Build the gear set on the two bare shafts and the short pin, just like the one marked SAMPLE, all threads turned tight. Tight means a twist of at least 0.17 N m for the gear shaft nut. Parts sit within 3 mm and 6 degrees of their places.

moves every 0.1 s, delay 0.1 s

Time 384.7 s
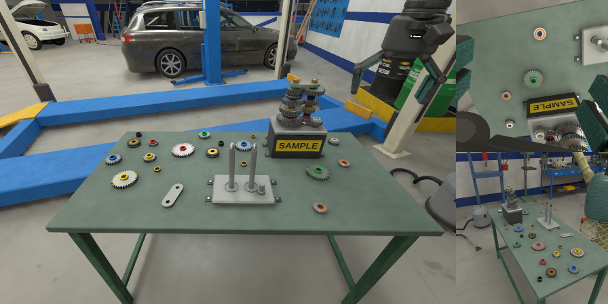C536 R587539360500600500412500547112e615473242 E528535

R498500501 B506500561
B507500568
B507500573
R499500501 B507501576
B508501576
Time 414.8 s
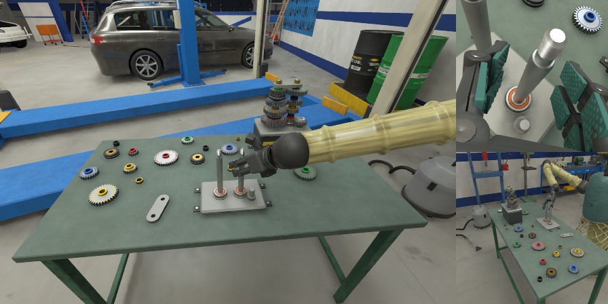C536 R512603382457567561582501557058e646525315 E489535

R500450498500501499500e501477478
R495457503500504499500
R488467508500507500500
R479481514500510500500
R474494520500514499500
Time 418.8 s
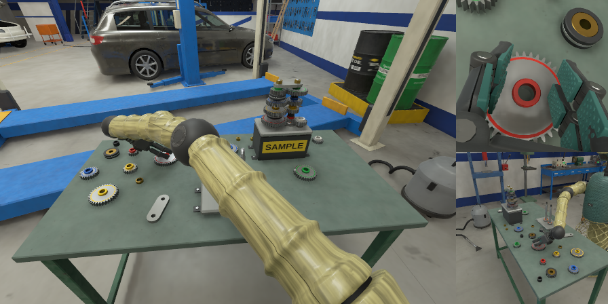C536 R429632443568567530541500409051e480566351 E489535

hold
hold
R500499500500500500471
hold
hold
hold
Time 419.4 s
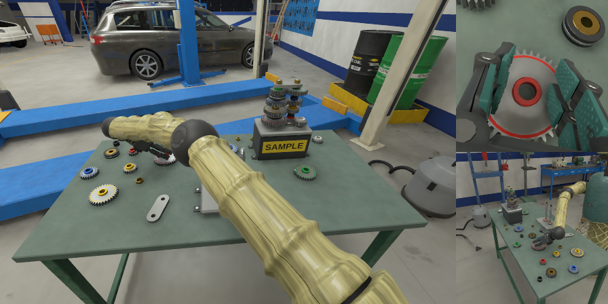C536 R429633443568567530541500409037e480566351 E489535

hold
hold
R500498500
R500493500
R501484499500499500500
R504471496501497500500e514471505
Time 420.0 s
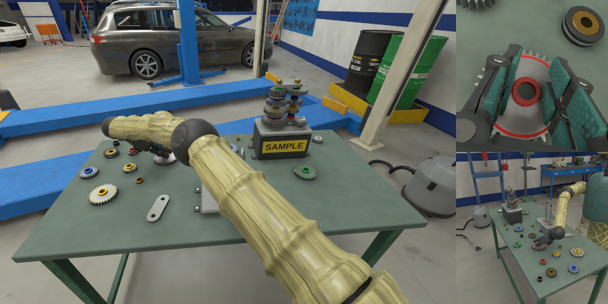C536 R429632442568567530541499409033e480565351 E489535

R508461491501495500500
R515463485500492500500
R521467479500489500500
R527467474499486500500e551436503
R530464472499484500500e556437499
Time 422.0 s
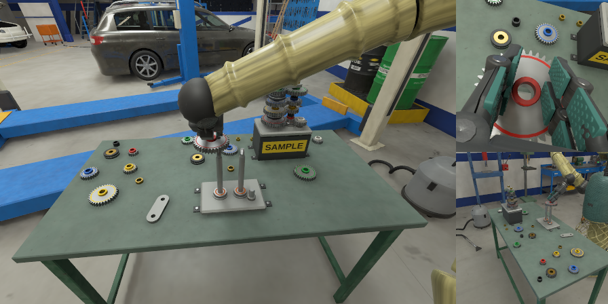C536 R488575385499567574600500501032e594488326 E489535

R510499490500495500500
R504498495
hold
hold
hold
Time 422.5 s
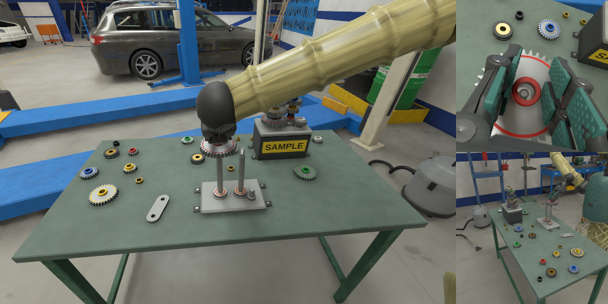C536 R492576381495567574600500507032e604490322 E489535

R500498499
R501501501
R502506503
R501511502e500507508
R500514500
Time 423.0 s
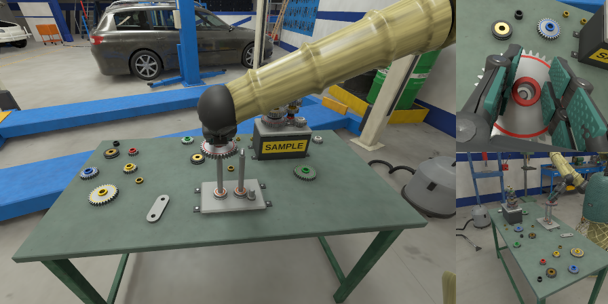C536 R493578383495567574600500507032e604491323 E489535

R500517498
R500520498
R500528498e492511515
R500536498e490516520
R501541499e488518522
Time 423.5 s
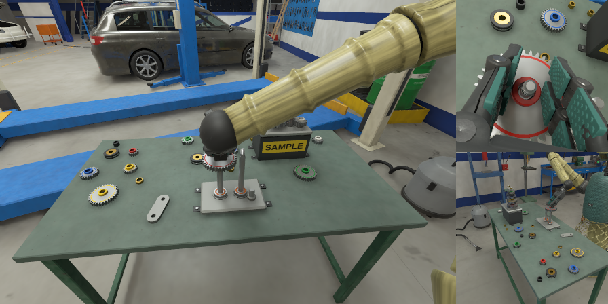C536 R493592383495567574600500507033e601495329 E489535

R500542498e487520523
R500542498e486521524
R500542498e485522523
R500537498e487521520
R501530498
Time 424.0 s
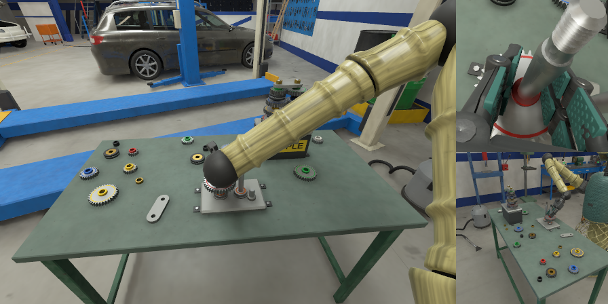C536 R493616383495567574600500507032e594507343 E489535

R501519498
R500510498
R500503498
R500499498
hold
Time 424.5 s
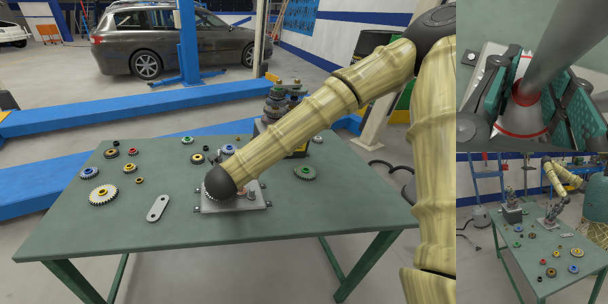C536 R493624383494567574600500507032e590512348 E489535

hold
R500497499
hold
hold
hold
R500500499500500500511
hold
R500500499
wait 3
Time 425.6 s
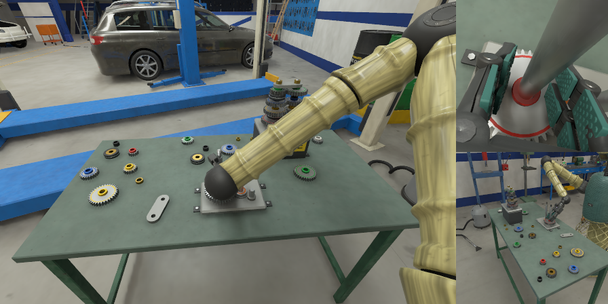C536 R493624383494567574600500507044e590512348 E489535

R500498495500500500507
R501495489
R502489480
R501485474e501488492
R496485474e496489494
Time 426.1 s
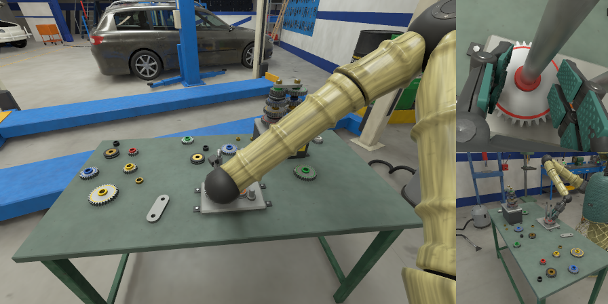C536 R493621377494567574600500508051e590510346 E489535

R489489479e485490497
R478494489500501500500e472492503
R468498497e462497508
R456500505500502500500e452499512
R449500512500502500500e447502512
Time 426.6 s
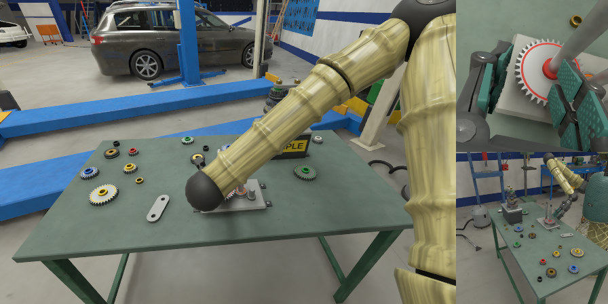C536 R482617370495567574600500506051e580505347 E489535

R446501521500502500500e449506512
R447502530500502500500e454509511
R450503536500502500500e459512510
R452502540e463514509
R454502542500501501500e466516509
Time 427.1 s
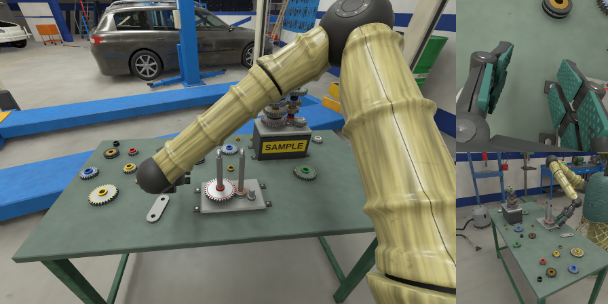C536 R454618385499567574600500501051e553509353 E489535

R456502544501502501500e466518508
R456503545e465520508
R456503545501501500500e465521507
R457503545500501500500e464522506
R457503545500501501500e464524505
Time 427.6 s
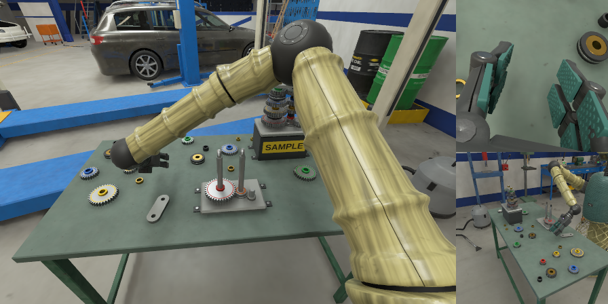C536 R430620408502567574600499498051e533519357 E489535

R456502545501502501500e463527504
R457503544e460529502
R456503545501501501500e459531500
R457502545501501501500e457535499
R457502545502501501500e455540497
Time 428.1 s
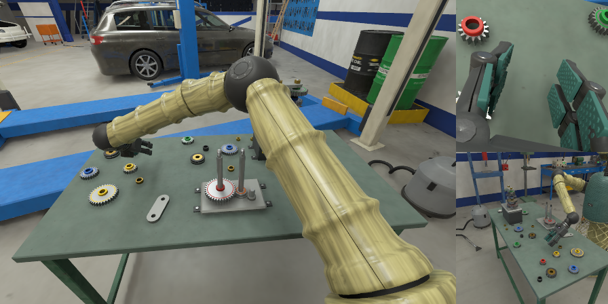C536 R406622432505568573600500494051e512534359 E489535

R459503543502501500500e453541492
R465502537502501500500e456539490
R472501530502501501500
R481500522
R489500514
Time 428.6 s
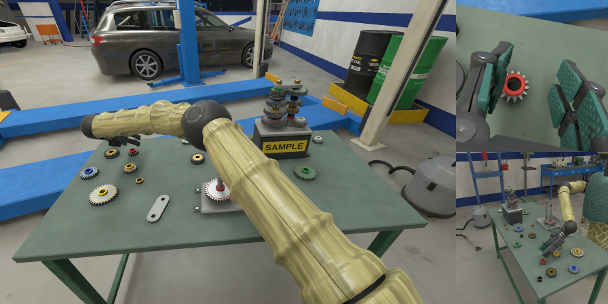C536 R387623452507568573600500490051e487556354 E489535

R496499507501500500500
hold
R501499501
hold
hold
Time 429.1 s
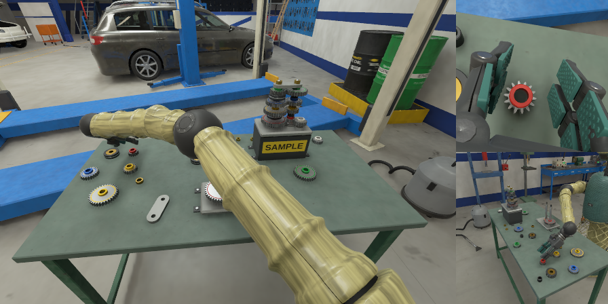C536 R385623454507567574600500490051e482560352 E489535

R500504501
R500509501
R500517500
R500521500
R500519500e499513501
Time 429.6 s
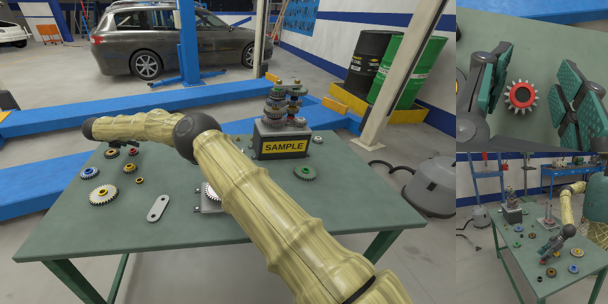C536 R385629455507567574600500490051e482562352 E489535

R500512500e500509501
R500506500e501504500
Re500502500
hold
hold
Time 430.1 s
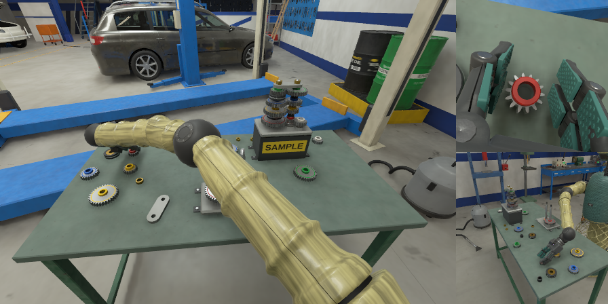C536 R385633455507567574600500490051e481566352 E489535

R501499500500500500471
hold
hold
hold
R499499500
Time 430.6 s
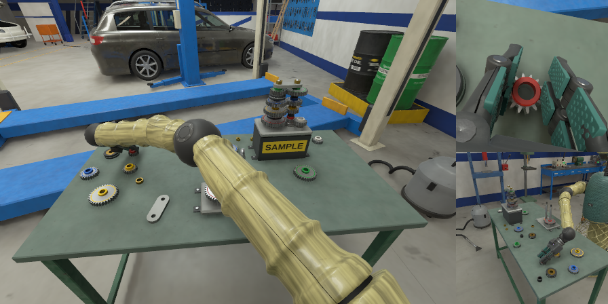C536 R385633455507567574600500490032e481566352 E489535

R499495500
R501488499
R505478497
R510473494
R519474490500499500500e528466510
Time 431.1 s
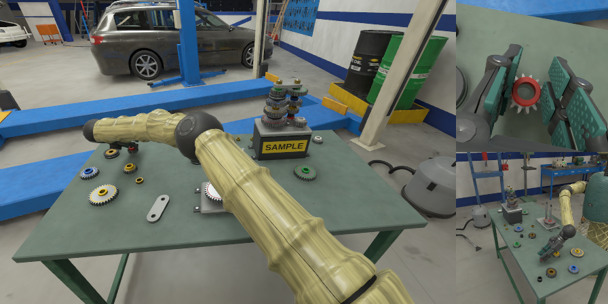C536 R387627454507567574600500491032e483562353 E489535

R529479485e539464514
R539480480e547458513
R545478475499500500500e551454510
R548476473499499500500e553454506
R550476472e554458503
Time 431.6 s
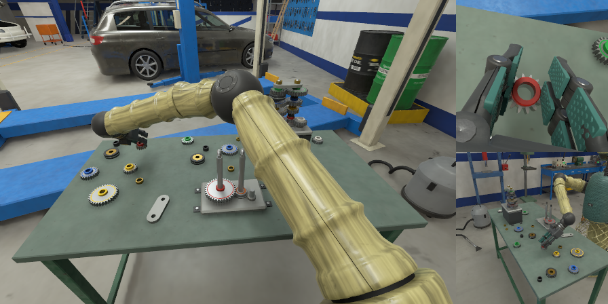C536 R405615443505566575600501493032e504541358 E489535

R551477472e553461499
R551477472499500499500e552463496
R551477472e552466494
R551476472499500499500e552469492
R551477473499499499500e552471489
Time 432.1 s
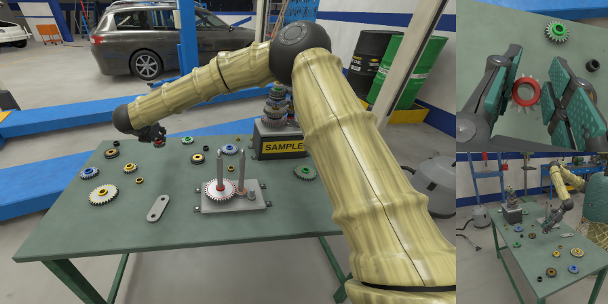C536 R432603428504566575600501494032e533519357 E489535

R551477473e552473487
R551476472e552475485
R550476472499500500500e553477482
R550477472e553480480
R550477472499500499500e554482478
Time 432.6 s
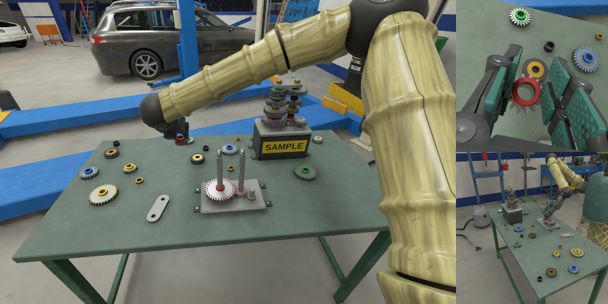C536 R459591413502566575600501496032e562505350 E489535

R550477472499499499500e555485476
R550477472e556488474
R551478472e556491472
R551481472500500500500e556495471
R551484472500499500500e557500470
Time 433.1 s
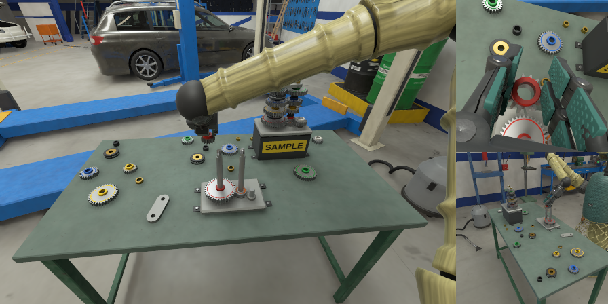C536 R486579397501567574600500498032e592497336 E489535

R550488473e555504470
R543494476e547507474
R534498480499500499500e538509479
R523500487
R514501493
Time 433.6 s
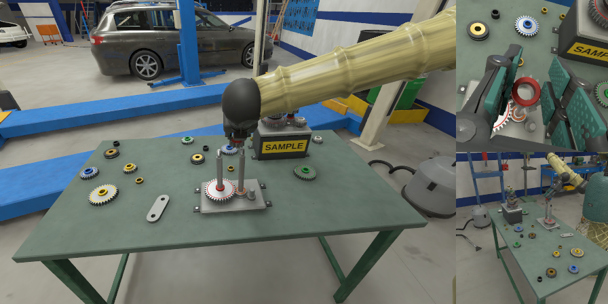C536 R508575384500567574600501500032e619500322 E489535

R507501497
hold
hold
hold
R501504502500499500500
R502508504
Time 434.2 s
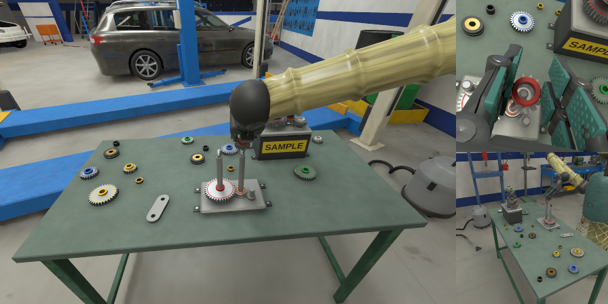C536 R511575383501567574600500499032e623501319 E489535

R502513503
R500516501
R499519499e498509510
R500523499
R501531500
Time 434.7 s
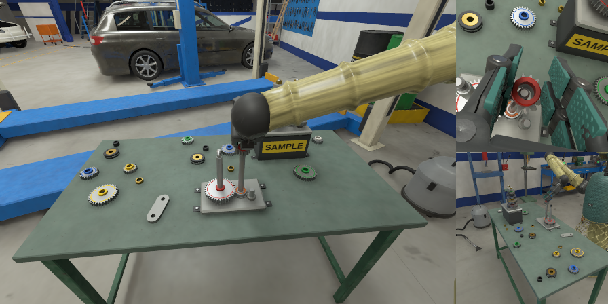C536 R511583384500567574600500500032e623504323 E489535

R500538500e493514519
R500543499e491517522
R500545499e490518523
R500546499e490520523
R500545499e490521522
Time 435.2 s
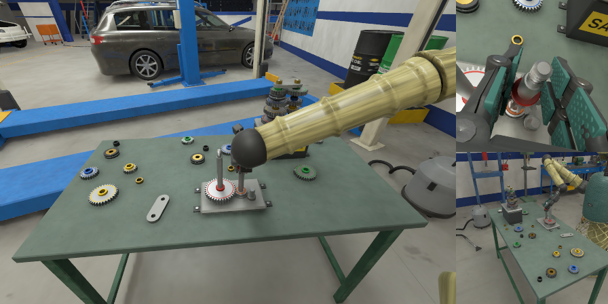C536 R511604384500567574600500500032e619512333 E489535

R501539499e491520519
R501532499e492517516
R500523499
R500514499
R500506499
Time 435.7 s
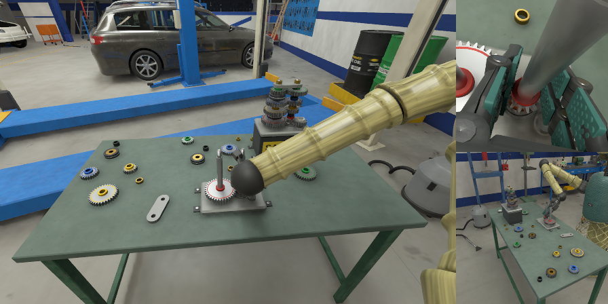C536 R511623384500567574600500500032e614522342 E489535

hold
hold
R500500500500500500500
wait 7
R500500500500500500512
hold
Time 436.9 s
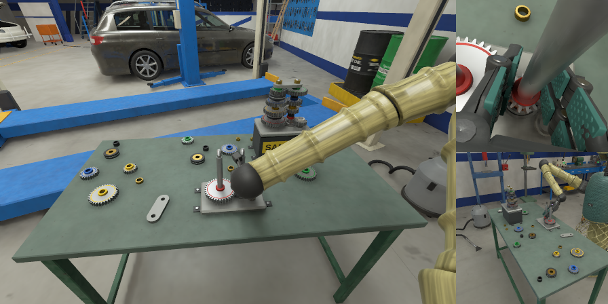C536 R511624385500567575600500500032e613523343 E489535

hold
hold
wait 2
R500494499500500500507
R500487498
R500474497
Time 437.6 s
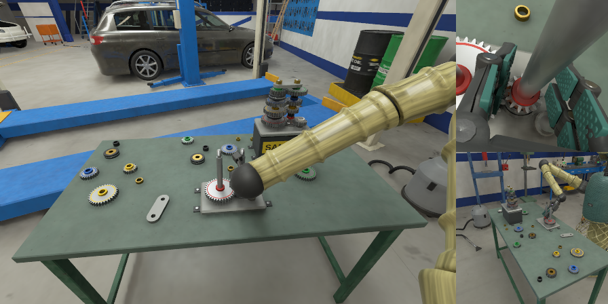C536 R512624384500567574600500500046e614522343 E489535

R500463496e511481481
R499452495e513477475
R499446494e513474472
R499442494e513474470
R499443495e513477471
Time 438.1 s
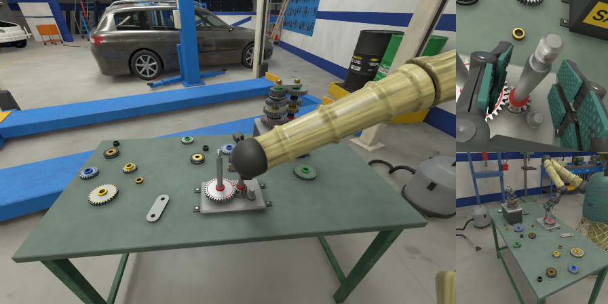C536 R512603382499567574600501500051e619511331 E489535

R500448495e510481473
R500455496e508484477
R501467498e507490484
R503479501
R507490504
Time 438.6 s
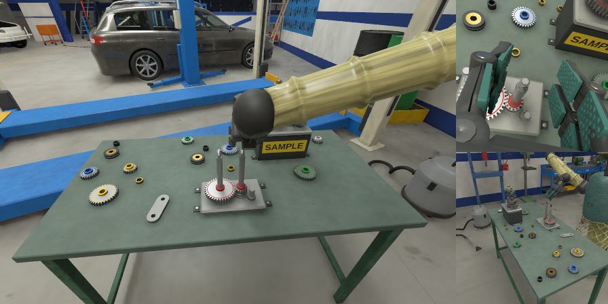C536 R512577380500567574600500500051e625502319 E489535

R510496505
R511499505
R512499506
R512500506
R512500505e511509496
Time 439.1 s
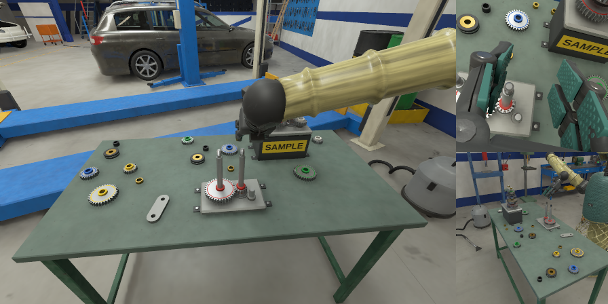C536 R517574382500567574600500500051e630504315 E489535

R512499505e512510496
R512499506e511509496
R512499506e510508495
R511500505e510508495
R512500505e510509495
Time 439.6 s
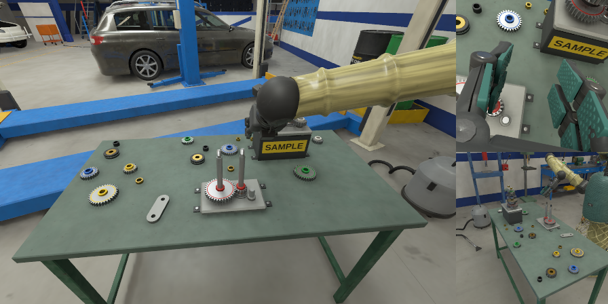C536 R524574385500567574600500500051e637509312 E489535

R512499505500501500500e510508496
R512499505e509508496
R511500505
R511500506
R512499506
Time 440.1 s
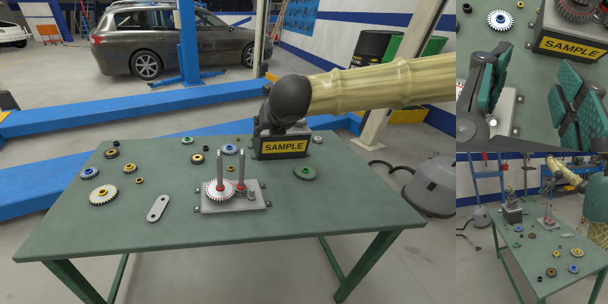C536 R531574388500567574600500499051e643513309 E489535

R512500505
R512500505
R512499506
R512499506
R517500508e512514493
